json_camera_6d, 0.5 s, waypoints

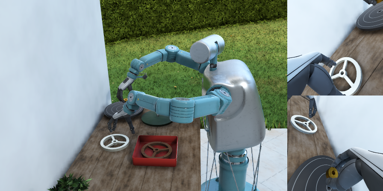R -108 25 1754, 6 92 39, -87 24 -42, 24, tips 15 27 124, 24 66 125, 7 66 125. L -108 178 1454, 7 92 38, 93 8 -36, 96, tips 15 13 123, 24 -101 126, 7 -107 125. Base. Camera 800, -6 -92 -38
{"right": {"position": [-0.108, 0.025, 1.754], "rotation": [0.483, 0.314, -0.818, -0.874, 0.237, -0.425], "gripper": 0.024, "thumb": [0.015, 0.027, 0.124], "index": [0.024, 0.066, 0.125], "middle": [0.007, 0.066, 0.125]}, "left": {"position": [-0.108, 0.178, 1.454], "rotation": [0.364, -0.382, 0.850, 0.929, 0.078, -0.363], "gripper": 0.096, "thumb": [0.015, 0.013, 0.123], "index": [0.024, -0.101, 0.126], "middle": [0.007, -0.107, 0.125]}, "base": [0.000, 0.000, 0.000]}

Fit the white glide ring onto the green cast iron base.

{"right": {"position": [-0.108, 0.025, 1.754], "rotation": [0.483, 0.313, -0.818, -0.874, 0.237, -0.425], "gripper": 0.009, "thumb": [0.018, 0.047, 0.118], "index": [0.022, 0.056, 0.122], "middle": [0.007, 0.059, 0.122]}, "left": {"position": [-0.123, 0.216, 1.483], "rotation": [0.194, -0.389, 0.901, 0.979, 0.017, -0.203], "gripper": 0.096, "thumb": [0.015, 0.013, 0.123], "index": [0.024, -0.105, 0.124], "middle": [0.007, -0.107, 0.125]}, "base": [0.000, 0.000, 0.000]}
